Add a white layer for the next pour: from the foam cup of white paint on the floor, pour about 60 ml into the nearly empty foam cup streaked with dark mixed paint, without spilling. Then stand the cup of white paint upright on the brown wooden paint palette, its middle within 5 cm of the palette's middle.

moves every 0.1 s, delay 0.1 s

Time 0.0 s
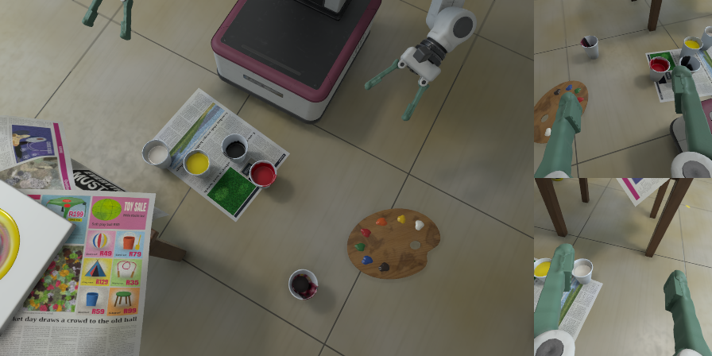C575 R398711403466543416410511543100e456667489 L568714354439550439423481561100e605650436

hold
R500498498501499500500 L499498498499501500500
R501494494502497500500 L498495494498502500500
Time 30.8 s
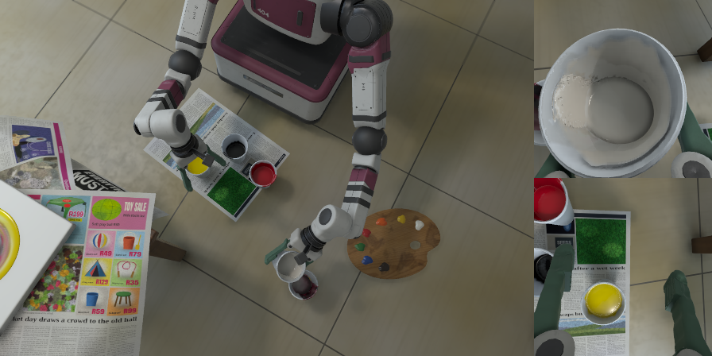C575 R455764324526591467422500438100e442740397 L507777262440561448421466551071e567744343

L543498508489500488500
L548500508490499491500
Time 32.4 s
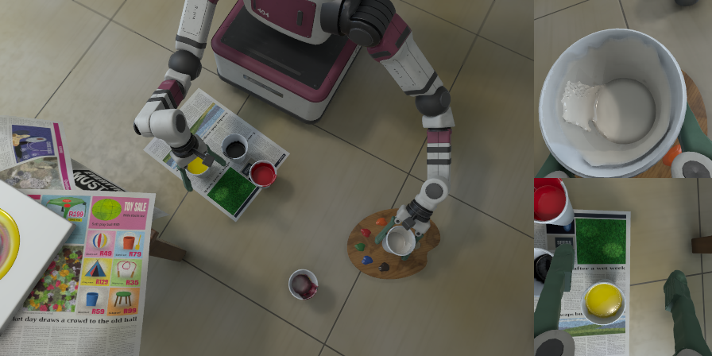C575 R455764324526591467422500438100e442740397 L589790275457560432416500554071e609741369

L508509501
L504505500
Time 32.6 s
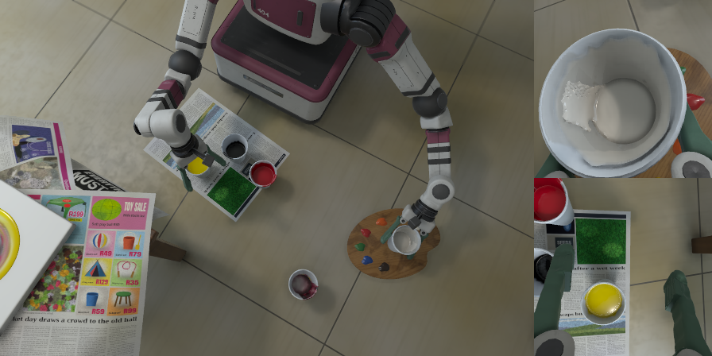C575 R455764324526591467422500438100e442740397 L592792275457559432416500554071e607742369

L502502500
hold
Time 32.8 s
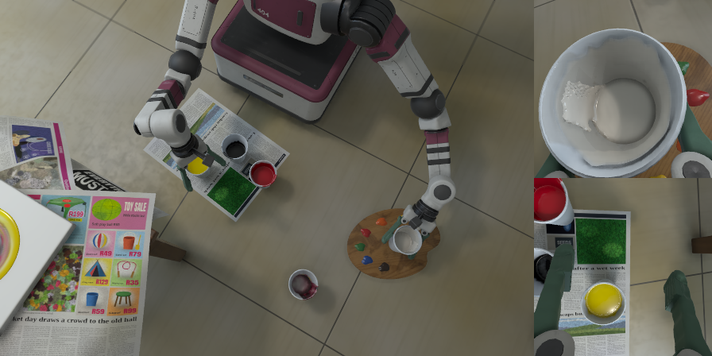C575 R455764324526591467422500438100e442740397 L594794275457559432416500554071e606743369

hold
L499500500
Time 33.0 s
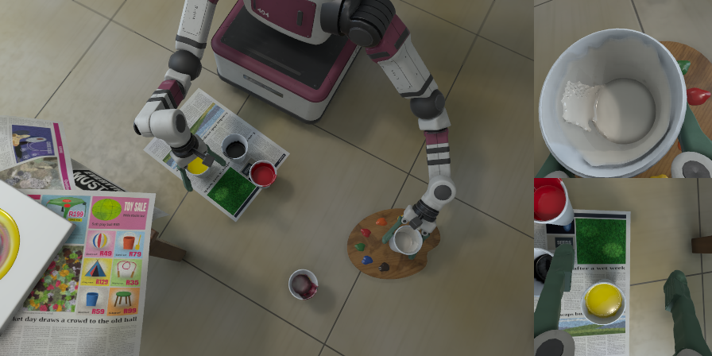C575 R455764324526591467422500438100e442740397 L594795275457559432416500554071e606743369

hold
hold
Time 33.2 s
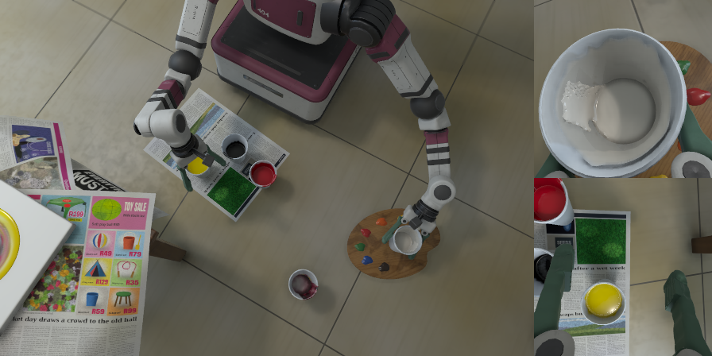C575 R455764324526591467422500438100e442740397 L594795275457559432416500554071e606743369

hold
hold
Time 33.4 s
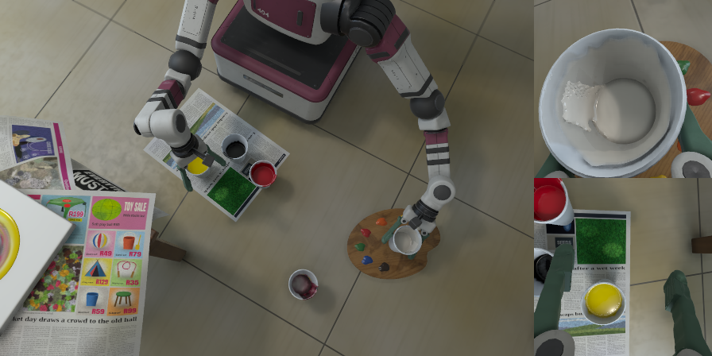C575 R455764324526591467422500438100e442740397 L594795275457559432416500554071e606743369

hold
hold
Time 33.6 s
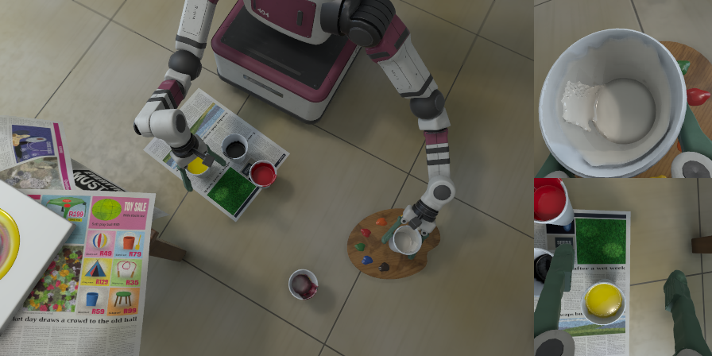C575 R455764324526591467422500438100e442740397 L594795275457559432416500554071e606743369

hold
hold
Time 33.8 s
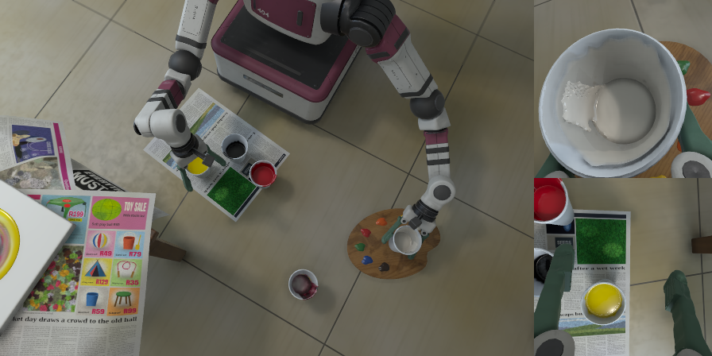C575 R455764324526591467422500438100e442740397 L594795275457559432416500554071e606743369

L501505500
L501511500
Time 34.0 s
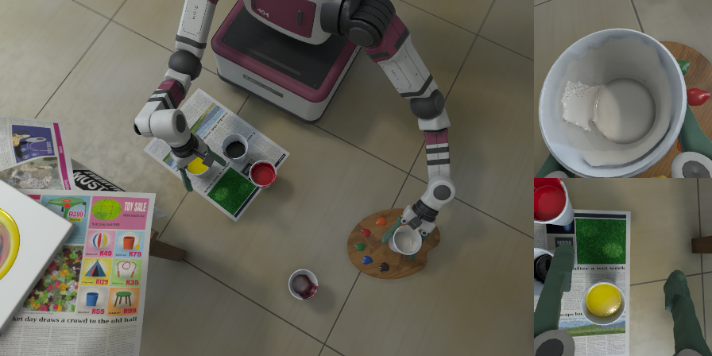C575 R455764324526591467422500438100e442740397 L594795275457559432416500554071e606743369

L499514500
L500513500
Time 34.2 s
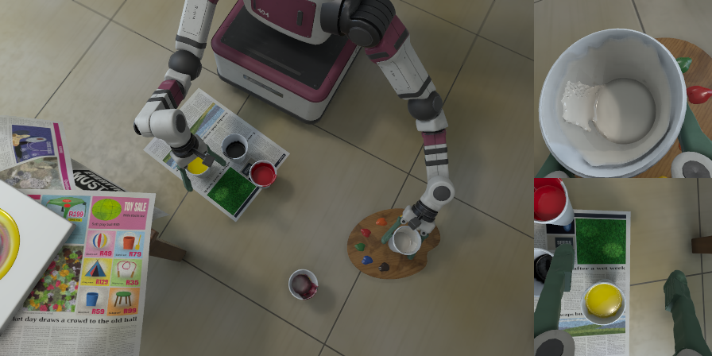C575 R455764324526591467422500438100e442740397 L594797275457559432416500554071e604744368

L500509500
L500505500
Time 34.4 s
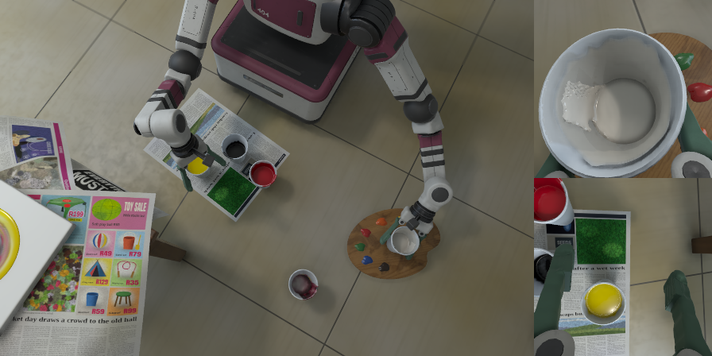C575 R455764324526591467422500438100e442740397 L594800275457559432416500554071e602746366

L500502500
hold
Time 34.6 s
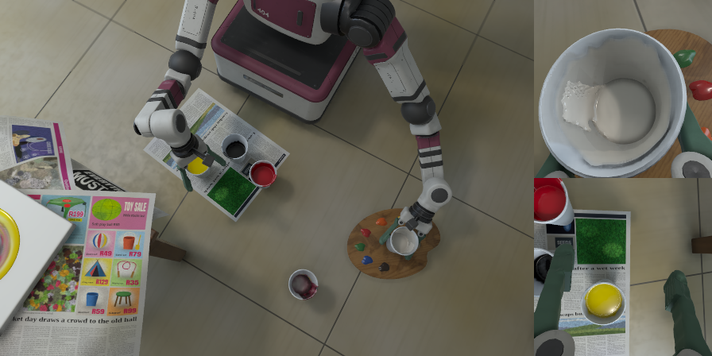C575 R455764324526591467422500438100e442740397 L594801275457559432416500554071e601746366

hold
L500501501500500500529
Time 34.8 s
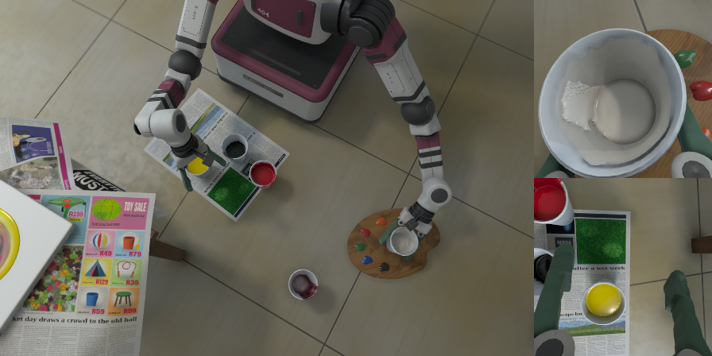C575 R455764324526591467422500438100e442740397 L594801275457559432416500554071e601746366

hold
hold
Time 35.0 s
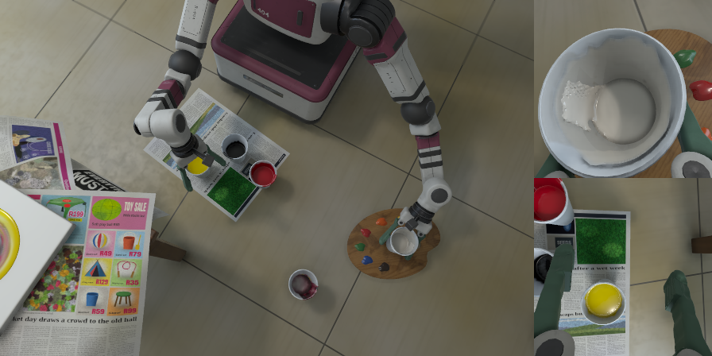C575 R455764324526591467422500438100e442740397 L594802275457559432416500554071e601746366

hold
hold
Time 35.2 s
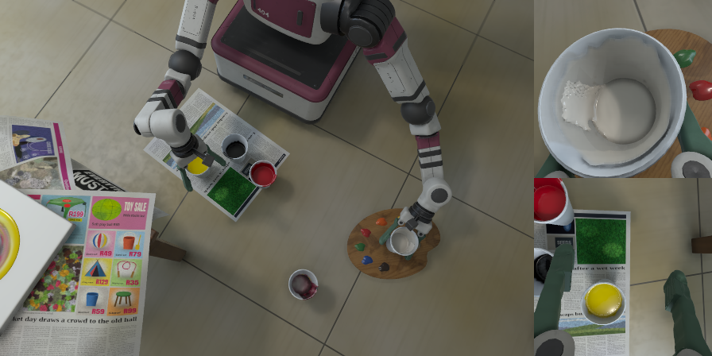C575 R455764324526591467422500438100e442740397 L594802275457559432416500554071e601746366

hold
hold
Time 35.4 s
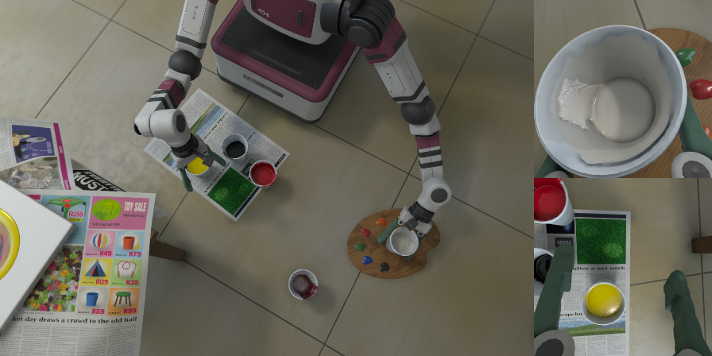C575 R455764324526591467422500438100e442740397 L594802276457559432416500554084e601747366

hold
hold
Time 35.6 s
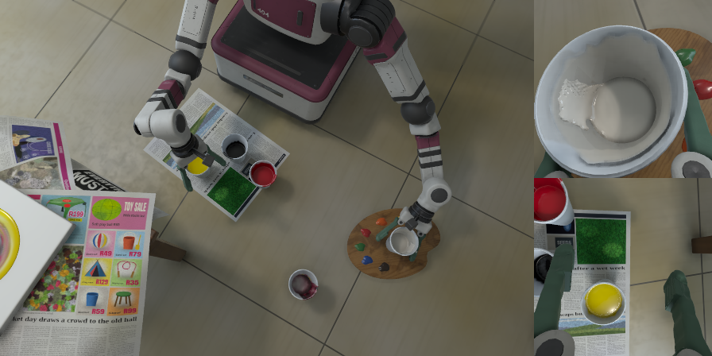C575 R455764324526591467422500438100e442740397 L594802276457559432416500554100e601747366

hold
L501499501
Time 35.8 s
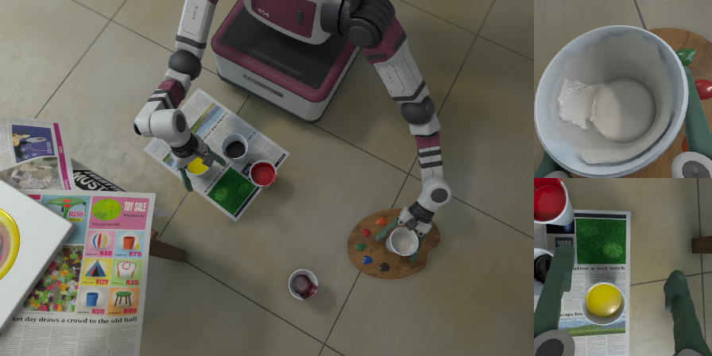C575 R455764324526591467422500438100e442740397 L594802276457559432416500554100e601747366

L503498505
L507495510
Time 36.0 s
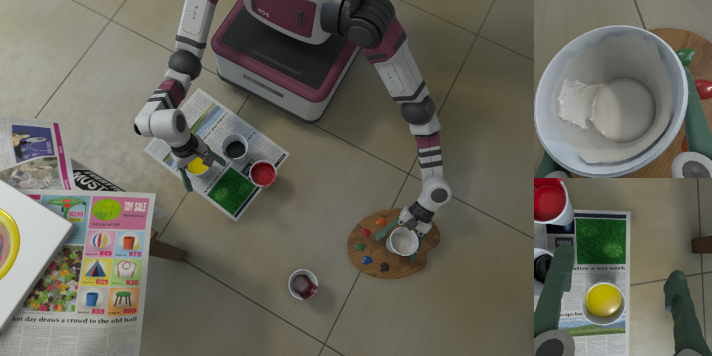C575 R455764324526591467422500438100e442740397 L594802276457559432416500554100e601746366

L511489516
L513480520
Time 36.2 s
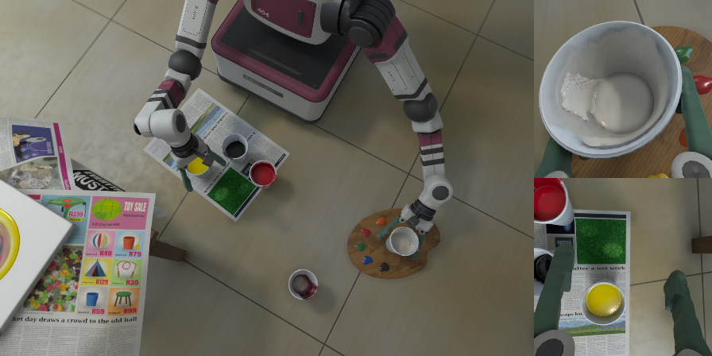C575 R455764324526591467422500438100e442740397 L595801277457559432416500554100e604746369

L513469520500500500500
L510460516
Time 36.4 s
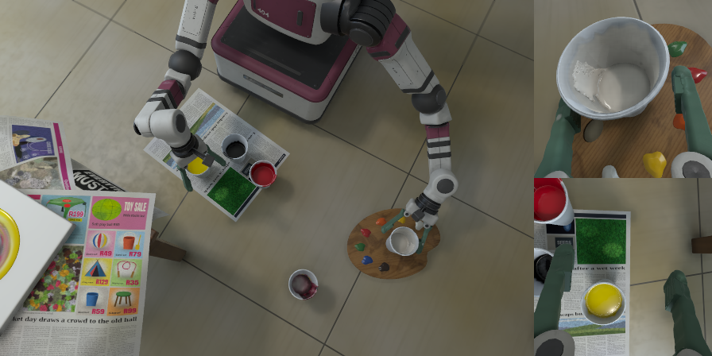C575 R455764324526591467422500438100e442740397 L597798281457559432415500553100e610743375

L507455511
L504455507
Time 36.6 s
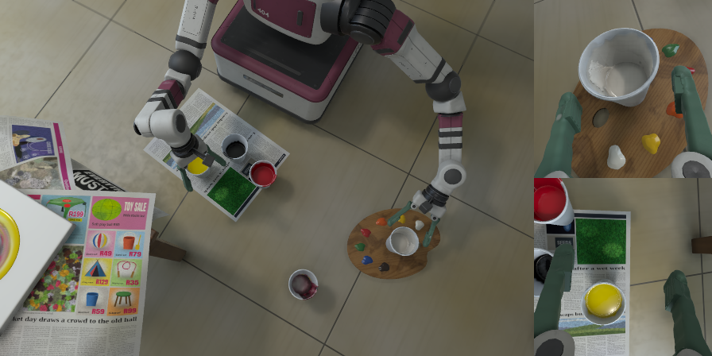C575 R456764324526591467422500438100e442740397 L601788286458560432415500553100e618735380

L502458503
L501465501
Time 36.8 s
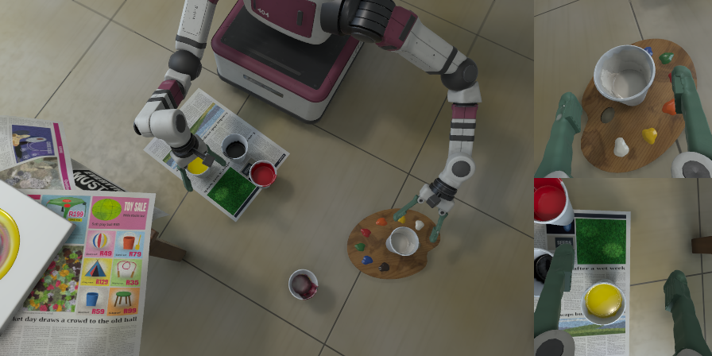C575 R455764324526591467422500438100e442740397 L602780288457560432415500553100e624725382

L500476500
L500487499
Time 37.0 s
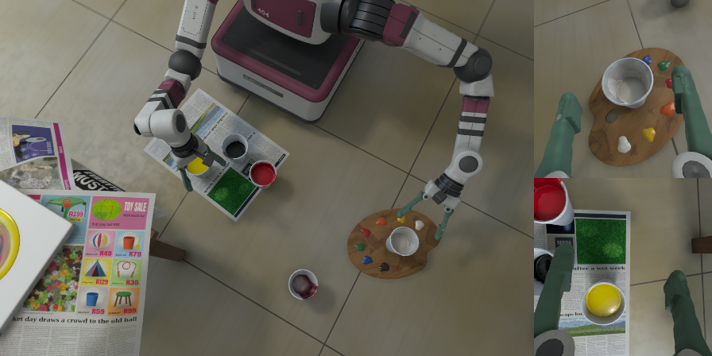C575 R455764324526591467422500438100e442740397 L602770288457560433416500554100e627716382

hold
hold
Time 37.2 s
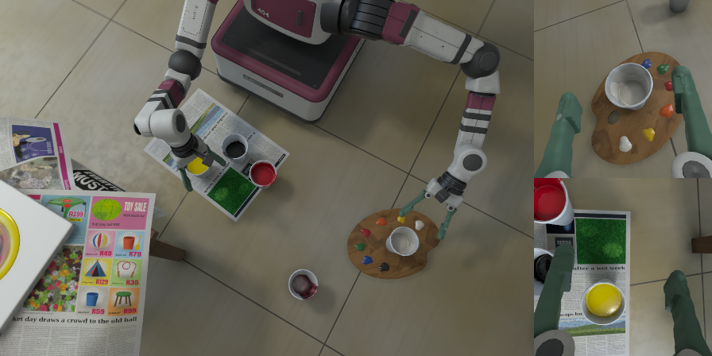C575 R455764324526591467422500438100e442740397 L602768288457560433416500554100e628711382

hold
hold
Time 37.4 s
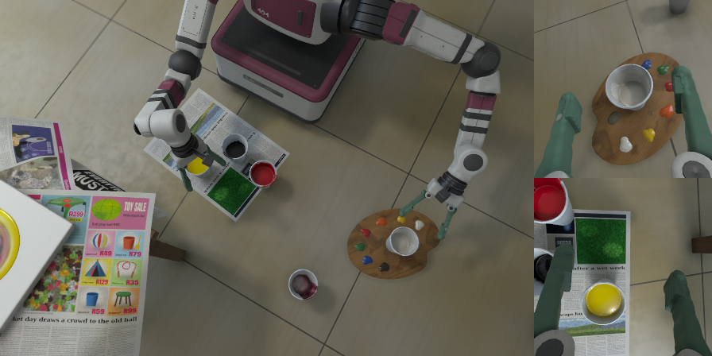C575 R455764324526591467422500438100e442740397 L602767288457560432416500554100e628711382

L500499500
hold
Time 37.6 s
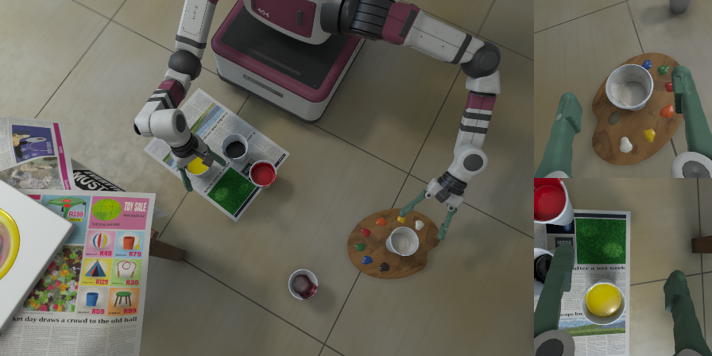C575 R455764324526591467422500438100e442740397 L602767288457560432416500554100e628712382

hold
hold
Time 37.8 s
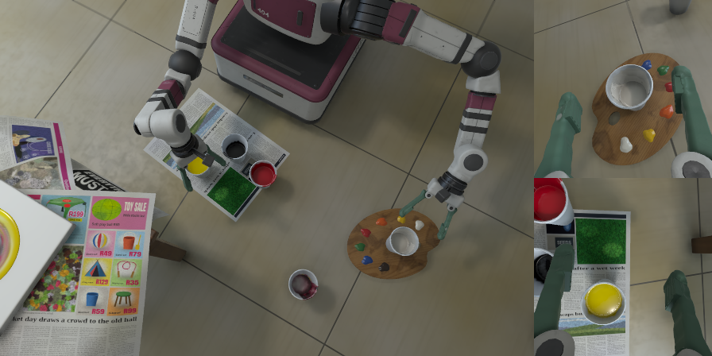C575 R455764324526591467422500438100e442740397 L602767288457560432416500554100e628711382

hold
hold
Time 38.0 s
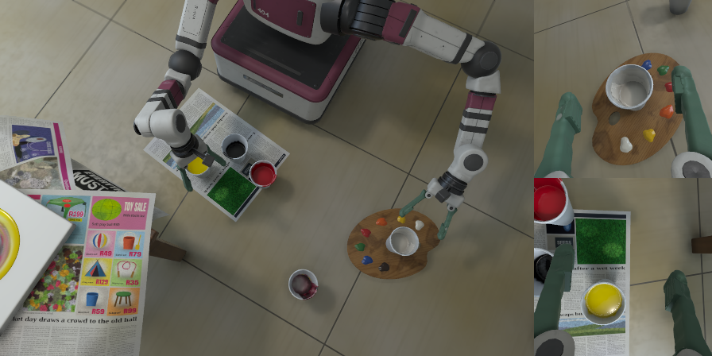C575 R455764324526591467422500438100e442740397 L602767288457560432416500554100e628711382

hold
hold
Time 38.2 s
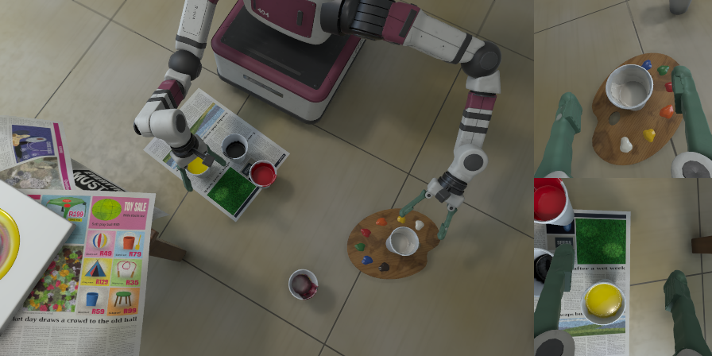C575 R455764324526591467422500438100e442740397 L602767288457560432416500554100e628711382

hold
hold
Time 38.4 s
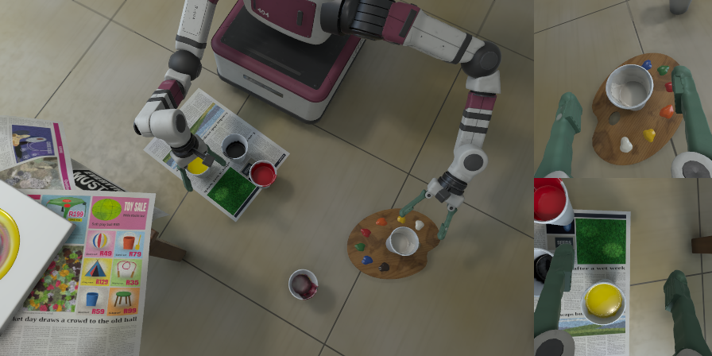C575 R455764324526591467422500438100e442740397 L602767288457560432416500554100e628711382

hold
hold
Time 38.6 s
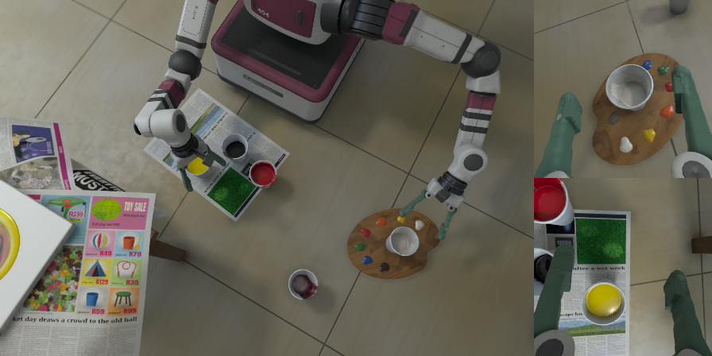C575 R455764324526591467422500438100e442740397 L602767288457560432416500554100e628711382

hold
hold
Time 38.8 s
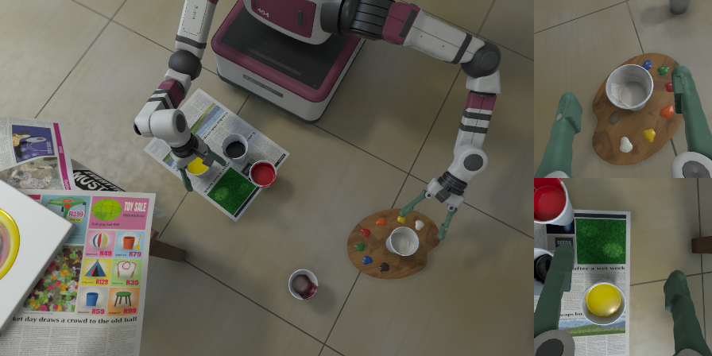C575 R455764324526591467422500438100e442740397 L602767288457560432416500554100e628711382

hold
hold
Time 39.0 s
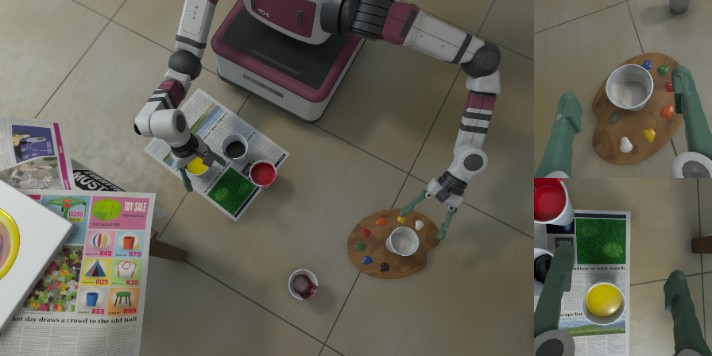C575 R455764324526591467422500438100e442740397 L602767288457560432416500554100e628711382

hold
hold
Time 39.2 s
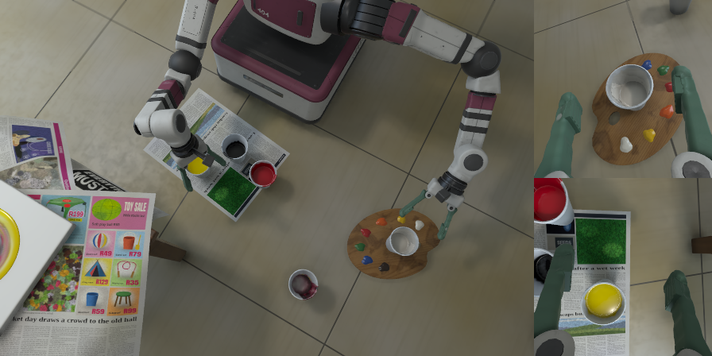C575 R455764324526591467422500438100e442740397 L602767288457560432416500554100e628711382

hold
hold
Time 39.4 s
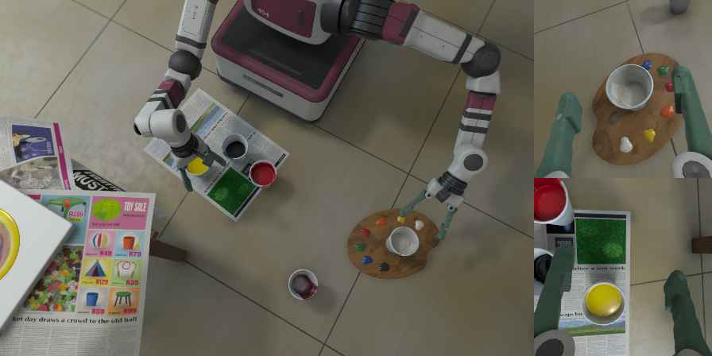C575 R455764324526591467422500438100e442740397 L602767288457560432416500554100e628711382

hold
hold
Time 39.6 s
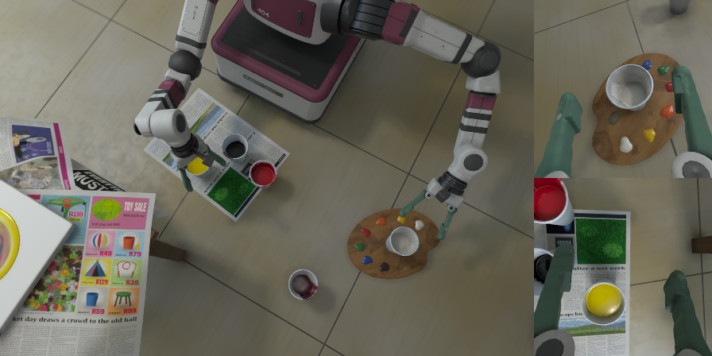C575 R455764324526591467422500438100e442740397 L602767288457560432416500554100e628711382

done
